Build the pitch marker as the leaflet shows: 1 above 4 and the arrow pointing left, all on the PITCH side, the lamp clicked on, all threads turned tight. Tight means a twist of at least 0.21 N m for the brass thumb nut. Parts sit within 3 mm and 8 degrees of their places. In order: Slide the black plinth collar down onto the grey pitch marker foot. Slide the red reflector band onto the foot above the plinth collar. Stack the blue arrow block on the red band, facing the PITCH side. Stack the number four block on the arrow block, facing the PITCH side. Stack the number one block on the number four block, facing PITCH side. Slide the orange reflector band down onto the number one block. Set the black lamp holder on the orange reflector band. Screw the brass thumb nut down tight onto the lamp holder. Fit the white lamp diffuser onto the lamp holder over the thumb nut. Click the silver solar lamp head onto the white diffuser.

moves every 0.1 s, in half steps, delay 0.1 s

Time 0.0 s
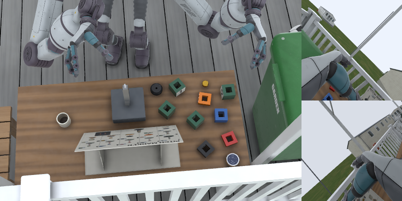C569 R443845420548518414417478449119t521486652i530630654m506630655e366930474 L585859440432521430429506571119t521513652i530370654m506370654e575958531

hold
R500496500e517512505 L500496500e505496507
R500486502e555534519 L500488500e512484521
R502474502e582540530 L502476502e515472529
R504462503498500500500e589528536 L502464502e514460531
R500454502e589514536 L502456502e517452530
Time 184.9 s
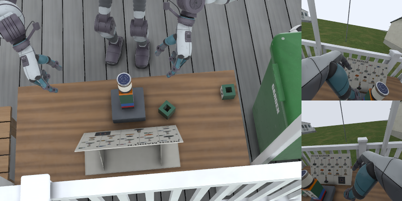C569 R405865414559581495491500400048t521511654i521605655m509554592e328892522 L510852425442576472458500591053t521492653i521392655m508445593e625814531

done
